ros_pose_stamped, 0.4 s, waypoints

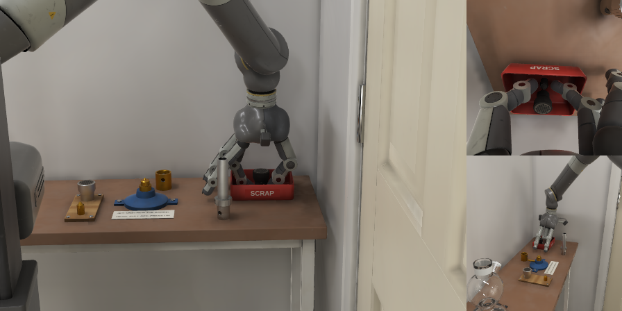R 511 -495 28, 12 -2 -99, 13 99 0, 22, tips 0 -24 175, 30 110 168, 0 22 178, -30 111 168. Camera -972 -257 570, 95 -11 -31, -12 -99 -1
pose: {position: {x: 0.5109, y: -0.4951, z: 0.0280}, orientation: {x: 0.064, y: 0.996, z: -0.004, w: 0.059}}
gripper: {position: 0.0223}
thumb: {thumb_x: 0.0000, thumb_y: -0.0235, thumb_z: 0.1754}
index: {index_x: 0.0303, index_y: 0.1101, index_z: 0.1681}
middle: {middle_x: 0.0000, middle_y: 0.0221, middle_z: 0.1779}
ring: {ring_x: -0.0303, ring_y: 0.1106, ring_z: 0.1683}

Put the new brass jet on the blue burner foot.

pose: {position: {x: 0.5110, y: -0.4938, z: 0.0650}, orientation: {x: 0.064, y: 0.996, z: -0.008, w: 0.065}}
gripper: {position: 0.0228}
thumb: {thumb_x: 0.0000, thumb_y: -0.0238, thumb_z: 0.1759}
index: {index_x: 0.0303, index_y: 0.1241, index_z: 0.1572}
middle: {middle_x: 0.0000, middle_y: 0.0215, middle_z: 0.1779}
ring: {ring_x: -0.0303, ring_y: 0.1238, ring_z: 0.1569}
